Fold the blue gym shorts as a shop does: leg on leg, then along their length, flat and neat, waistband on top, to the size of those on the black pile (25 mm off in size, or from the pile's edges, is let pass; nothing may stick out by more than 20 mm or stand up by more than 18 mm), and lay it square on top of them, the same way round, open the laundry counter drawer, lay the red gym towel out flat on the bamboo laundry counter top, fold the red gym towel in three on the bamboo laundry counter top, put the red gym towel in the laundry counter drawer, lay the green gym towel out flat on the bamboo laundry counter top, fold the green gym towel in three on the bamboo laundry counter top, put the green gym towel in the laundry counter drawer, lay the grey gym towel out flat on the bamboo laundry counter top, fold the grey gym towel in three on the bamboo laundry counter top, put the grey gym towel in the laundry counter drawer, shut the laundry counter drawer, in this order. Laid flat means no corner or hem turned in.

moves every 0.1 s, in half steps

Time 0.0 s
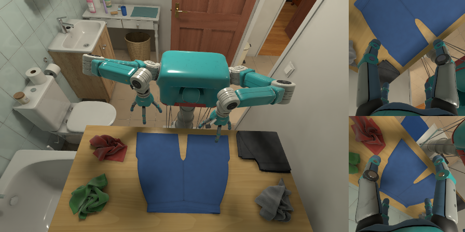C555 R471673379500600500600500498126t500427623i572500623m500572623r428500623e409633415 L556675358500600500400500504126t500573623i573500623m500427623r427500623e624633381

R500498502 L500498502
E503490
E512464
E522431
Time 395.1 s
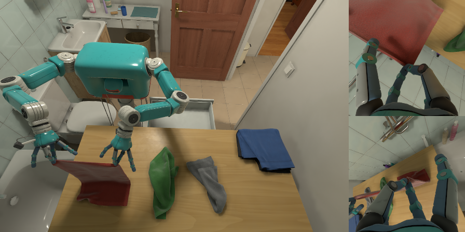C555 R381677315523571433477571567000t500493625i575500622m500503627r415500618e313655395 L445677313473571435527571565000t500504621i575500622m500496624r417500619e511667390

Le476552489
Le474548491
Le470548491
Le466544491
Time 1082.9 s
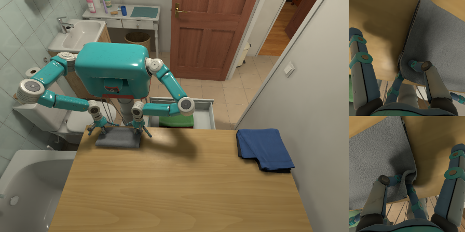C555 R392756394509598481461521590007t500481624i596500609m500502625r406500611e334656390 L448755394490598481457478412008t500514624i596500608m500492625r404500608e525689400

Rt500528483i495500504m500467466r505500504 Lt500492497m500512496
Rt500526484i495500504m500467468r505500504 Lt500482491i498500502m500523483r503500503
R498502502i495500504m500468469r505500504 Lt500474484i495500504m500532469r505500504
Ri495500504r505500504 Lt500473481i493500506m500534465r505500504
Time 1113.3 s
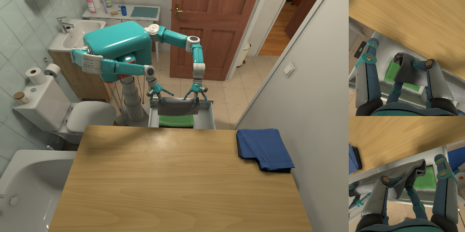C555 R488713428537587467465546581003t500485622i575500622m500501623r415500617e403640426 L542713427499587450472452417003t500517622i575500622m500501622r424500622e539672526

R498518496 L496520495498498499500
R498520496501502498500 L496520495
R498522496501502498500 L498520496498498499500
R496522495501500498500 L498522496
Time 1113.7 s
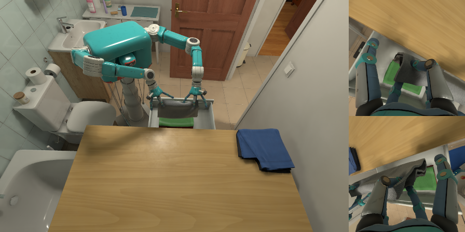C555 R488718427538586467466546582003t500485622i575500622m500502623r415500617e403643425 L541718426501586449472452417003t500517622i575500622m500501622r424500622e538675525

R496524495501500498500 L496524495497498500500
R496524495501502498500 L496524495497496500500
R497526498503502500500 L498524496
R497528498504500498500 L497526498
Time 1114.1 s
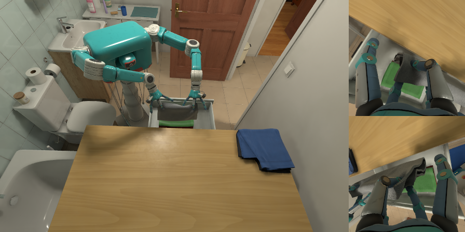C555 R487725425539587469467545583003t500485622i575500622m500502623r415500617e403647423 L541724424501586449474451417003t500517622i575500622m500501622r424500622e538678525

R498528496502500497500 L497530498498498499500
R498528496501502498500 L497530498
R498530499501502498500e507516500 L498528499498498499500
R499530502 L498530499497496500500
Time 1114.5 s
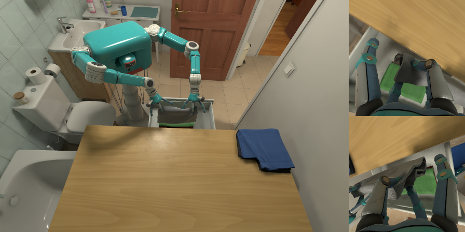C555 R487732425540587470469544584003t500485622i575500622m500502623r415500617e404651422 L541732424503585448475450417003t500517622i575500622m500501622r424500622e537682524

R499530502501500498500 L498532499
R497534500 L499532502
R498534499501500498500 L499534502
R499536502 L500536503
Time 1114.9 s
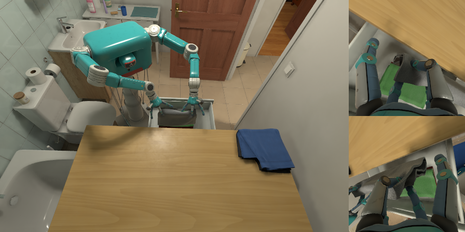C555 R487740424540587470469543585003t500485622i575500622m500502623r415500617e405656421 L541740423503585447476449417003t500517622i575500622m500501622r424500622e537686524

R499536502 L499536502
R499536502 L499536502
R499534502 L499534502
R498532503 L500530503
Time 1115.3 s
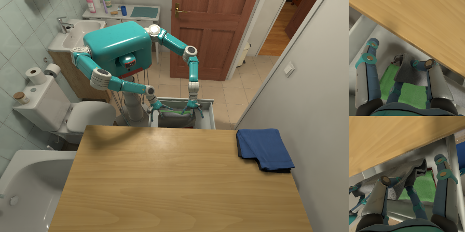C555 R487748425540587470469543585003t500485622i575500622m500502623r415500617e407662421 L541748423503585447476449417003t500517622i575500622m500501622r424500622e536690523

R498528506 L499526504501500498500
R500524510500498503500e515512511 L500522510503500500500
R499518522499496504500e518510513 L501520523507498500500
R500516534499494504500 L500518534507498500500
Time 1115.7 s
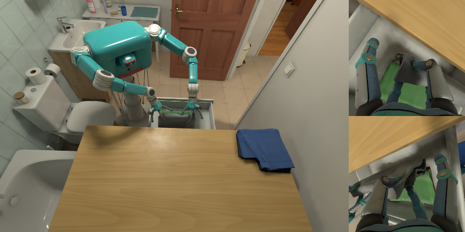C555 R487754428539587471467543584003t500485622i575500622m500502623r415500617e409665423 L541754427503587450476452415003t500517622i575500622m500501622r424500622e535692524

R499518539499494504500 L499516539507500500500
R499518536499496504500 L500518537507502500500
R501518533499496504500 L501516533506502502500
R501518533499494504500 L499518532506502502500
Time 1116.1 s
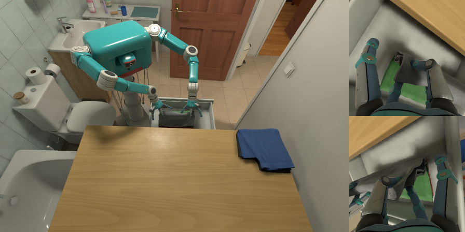C555 R487759435537589472462542583003t500485622i575500622m500502623r415500617e413668426 L541759434502589454475456414003t500517622i575500622m500501622r424500622e537693529

R499518532499494504500 L501516530507502500500
R499518529499494504500 L501518530507502500500
R499518529499494504500 L499518529506504502500
R499518529500494503500 L499518529506504502500
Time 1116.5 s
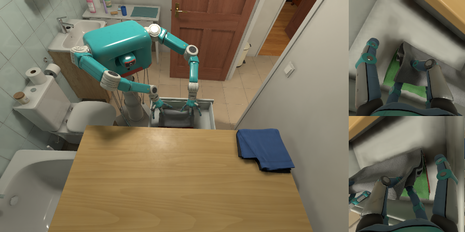C555 R487763442535590474457541581003t500485622i575500622m500502623r415500617e416672429 L541763440500591459473460412003t500517622i575500622m500500622r424500622e538694532

R500518527500494503500 L500516527506502502500
R500518524499494504500 L501518526506502502500
R500518524499494504500 L501518523506504502500
R499520522500494503500 L501518523506504502500
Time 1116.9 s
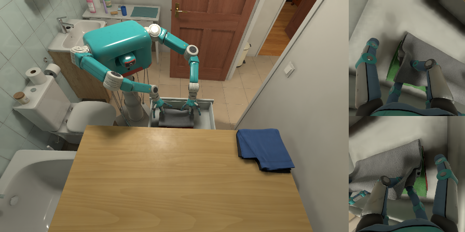C555 R487768447534591475453539579003t500485622i575500622m500502623r415500617e418675432 L541768446498593463471464411003t500517622i575500622m500500622r424500622e539695535

R499520522500494503500 L500518520504502501500
R499518519500494503500 L500518520504502501500
R499518519502494504500 L502518518506504502500
R500518517500494503500e509512511 L500518517506504502500
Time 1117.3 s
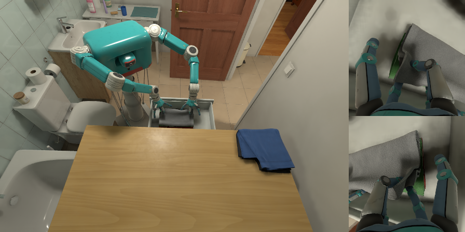C555 R487773451533592477448537577003t500485622i575500622m500502623r415500617e419679434 L542773450496594467469468411003t500517622i575500622m500500622r424500622e539697536

R498516516500494503500e511510513 L498516516506504502500
R498516516500494503500 L501516516
R501514513500494503500 L501512513504502501500
R498514513 L498514513
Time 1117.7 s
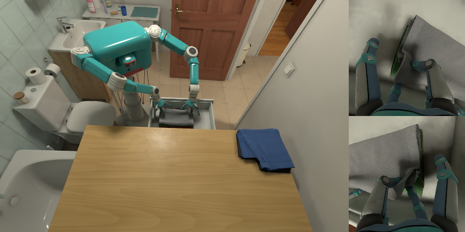C555 R487777454532593479444536575003t500485622i575500622m500502623r415500617e421681437 L542777453495595471468471410003t500517622i575500622m500500622r424500622e539699536

R500506507499498502500 L500508507502502501500
hold
hold
hold
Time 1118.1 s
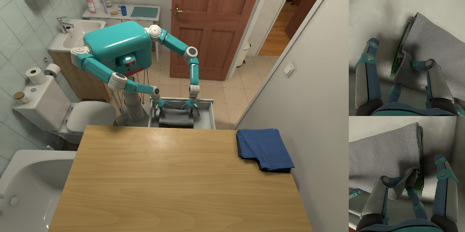C555 R487778454531593479444536574003t500485622i575500622m500502623r415500617e421682438 L542778453494596471467471410003t500517622i575500622m500500622r424500622e539700537

hold
hold
L500494500
hold
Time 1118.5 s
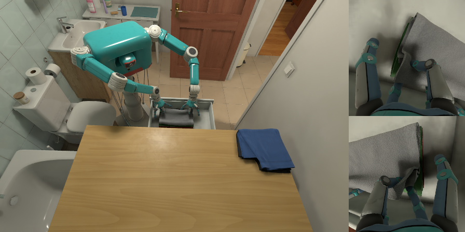C555 R487778454531593479444536574003t500485622i575500622m500502623r415500617e421682438 L542777453494596471467471410003t500517622i575500622m500500622r424500622e539700537

hold
hold
hold
R498498503t500519488i502500499m500473475 L499498504t500482489i502500499m500525477r498500499
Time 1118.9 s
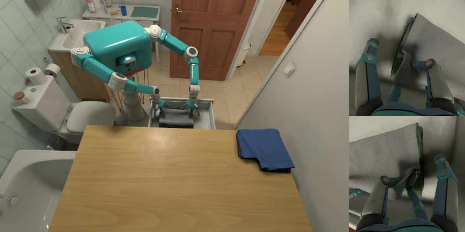C555 R487778454531593479444536574003t500485622i575500622m500502623r415500617e421682438 L542777453494596471467471410003t500517622i575500622m500500622r424500621e539700537

R498498506t500503496i510500495m500495492r495500497 L500498507t500496497i509500496m500503493r491500495
R499498509t500485501i514500492m500524500 L501498508t500514501i515500491m500474501r487500493
Rt500478501i516500490m500534500r491500493 L503496507t500520502i515500491m500464501r484500490
R499496504t500477502i513500491m500536500r492500493 Lt500522502i511500492m500462501r486500490
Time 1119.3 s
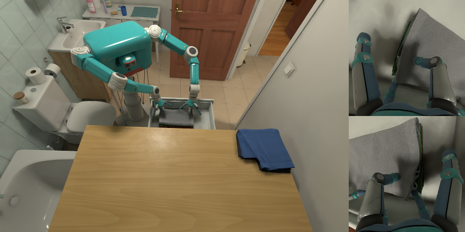C555 R487778455531593479444536574040t500470623i589500614m500523623r410500614e422683438 L542778454494596471467471410040t500530623i590500614m500477623r410500614e539700538

Rt500487501i509500493m500523500 L500496503t500512501i509500493m500477501
Rt500496500i505500496m500509500r497500497 Lt500503500m500491500
Rt500501500m500501500r497500497 Lm500499500
R499498502 Lm500501500
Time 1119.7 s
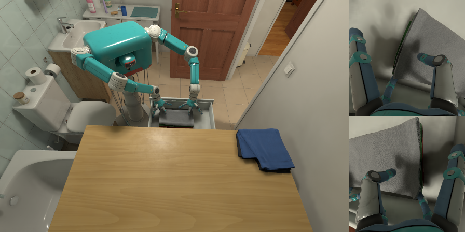C555 R487778456531593479444536574062t500462623i596500609m500538623r408500613e422682438 L542778455494596471467471410062t500537623i596500609m500462623r404500609e539700538

Rr497500497
hold
hold
hold
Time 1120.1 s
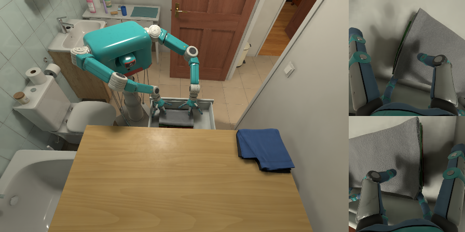C555 R487778456531593479444536574061t500463623i596500609m500537623r409500613e422683438 L542778455494596471467471410061t500537623i596500608m500463623r404500608e539700538

hold
hold
hold
hold
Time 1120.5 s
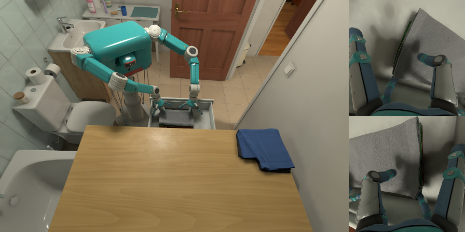C555 R487778456531593479444536574061t500463623i596500609m500537623r409500613e422683438 L542777455494596471467471410061t500537623i596500608m500463623r404500608e539700538

hold
hold
R497488508 L504488505
R496480512 L509480509
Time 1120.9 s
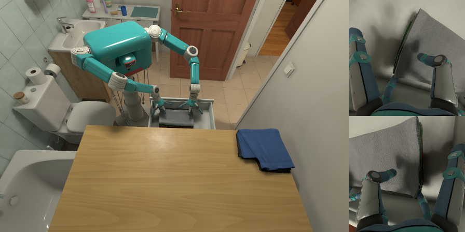C555 R487777456531593479444536574061t500463623i596500609m500537623r409500613e422682438 L543776455494596471467471410061t500537623i596500608m500463623r404500608e540699538

R496474509 L510474507
R496472505 L505472504
R497468500 L504466501
R497466500 L503464500
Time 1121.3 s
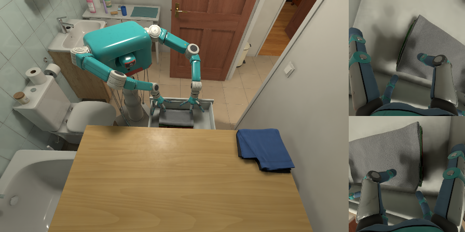C555 R487771457531593479444536574061t500463623i596500609m500537623r409500613e421678437 L545770456494596471467471410061t500537623i596500608m500463623r404500608e541696540

R498466499 L501466498
R497466498 L500472500
R497468498502502501500 L499476502498498499500
R495470496 L499476502497498500500
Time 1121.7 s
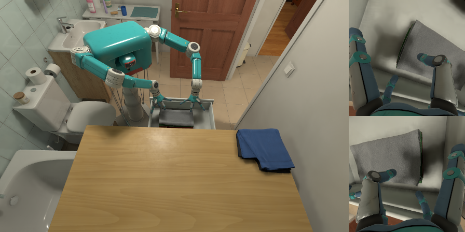C555 R486764456531593479444535575061t500463623i596500609m500537623r409500613e420673435 L545765455495595470468470410061t500537623i596500608m500463623r404500608e542693541

R494468495 L499476502497498500500
R491466496 L499476502497498500500
R489466495502502501500e493470493 L499476502497498500500e504496505
R486468495 L497476500496498502500e504488508
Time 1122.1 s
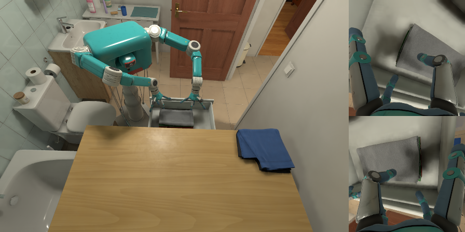C555 R484758455530593480445535576061t500463623i596500609m500537623r409500613e419667433 L545760455494595468469468410061t500537623i596500608m500463623r404500608e543691543

R485468494 L499478502
R481466492499502502500 L499476502497498500500
R480466490500502503500 L496478502496498499500
R479466492 L498478503496498499500
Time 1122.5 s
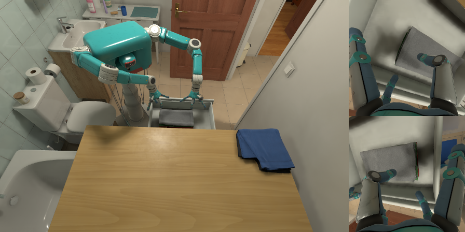C555 R480751453529594479445534576061t500463623i596500609m500537623r409500613e415661430 L545756455495594466471466411061t500537623i596500608m500463623r404500608e544688544

R477468491502502501500 L499478502496498502500
R474468488 L497478500496498502500
R472470487499502502500 L496480502
R469470488499502502500 L498480503497498500500
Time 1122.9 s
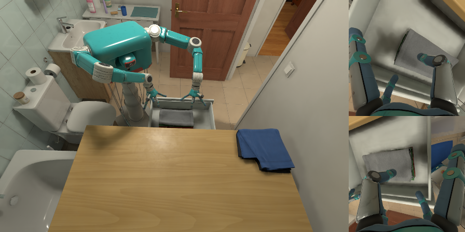C555 R474745450528594479446533577061t500463623i596500609m500537623r409500613e411655427 L544752456494593463472463411061t500537623i596500608m500463623r404500608e545687546

R467470488 L498482503496498499500
R467470488502502501500 L496482502496498499500
R465472487 L493484503496498502500
R463474486 L495484504
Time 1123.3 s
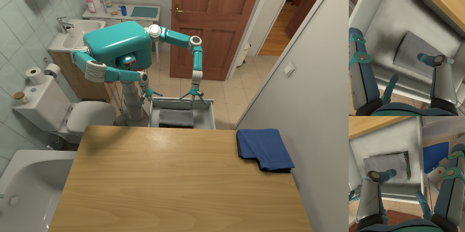C555 R467739447527594480446532578061t500463623i596500609m500537623r409500613e404649422 L544749456494592461474460412061t500537623i596500608m500463623r404500608e545685548

R462476485500502503500 L495486504497498500500
R460476484 L495486504
R460478484e465474487 L495488504497498500500
R460480484500502500500 L493488503496498502500
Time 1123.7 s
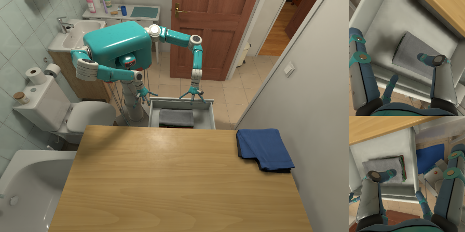C555 R458734443526594480447531579061t500463623i596500609m500537623r409500613e396644419 L543746456494591459475459412061t500537623i596500608m500463623r404500608e546684550

R459482485 L492490504
R457482484500502503500 L494492505496500499500
R457484484 L494492505496498499500
R459486485 L492492504497498500500
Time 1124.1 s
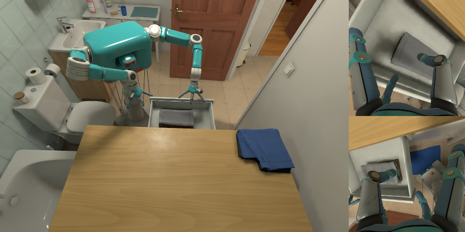C555 R449731439524595480448531579061t500463623i596500609m500537623r409500613e387640416 L541745457495590456476456413061t500537623i596500608m500463623r404500608e546684552

R460486484 L492494504
R460486484502502501500 L492494504497500500500
R461488486 L494494505497498500500
R462490487 L494494505497498500500
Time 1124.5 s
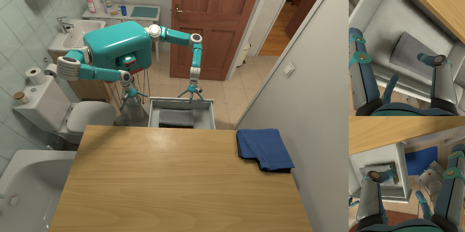C555 R441729436524595480448530580061t500463623i596500609m500537623r409500613e378638413 L540744458495589455477455414061t500537623i596500608m500463623r404500608e546683553

R465492487 L492496504
R469494488499502502500 L493498503
R482494494
hold
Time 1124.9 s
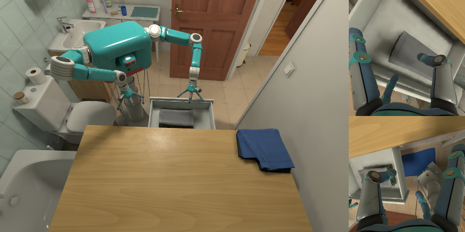C555 R436728433523595479449530580061t500463623i596500609m500537623r409500613e372637412 L539744458495589454477454414061t500537623i596500608m500463623r404500608e546683554

L499496502
R500498500
hold
hold
R499498502 L490498517494498501500t500496500m500504500
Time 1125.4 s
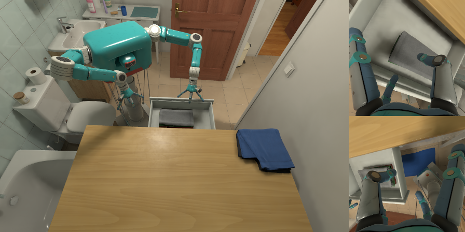C555 R436728433523595479449530580061t500463623i596500609m500537623r409500613e372637412 L539744458495588454478454414061t500537623i596500608m500463623r404500608e546683554

L482498532492496501500t500495500m500505500
L478498541492496501500t500495500m500505500
L475498541492498501500t500495500m500505500
L474500543490498503500t500495500m500505500
